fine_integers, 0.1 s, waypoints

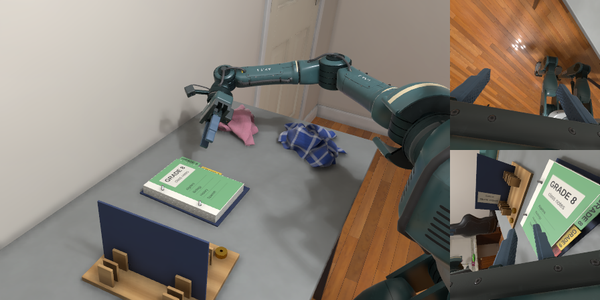R 472 -405 121, 26 84 -48, 31 -54 -78, 28. L 273 390 295, 0 0 -100, 0 -100 0, 110. Base. Camera 531 490 645, -10 -85 -52, -99 8 7
47190,-40488,12054,-20962,-1831,-4675,2765,27255,38997,29518,31413,-1,8,11000,0,0,0

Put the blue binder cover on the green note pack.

47828,-38431,14412,-21709,-3823,-5737,2765,27275,39006,29516,31410,0,9,11000,30,41,-1
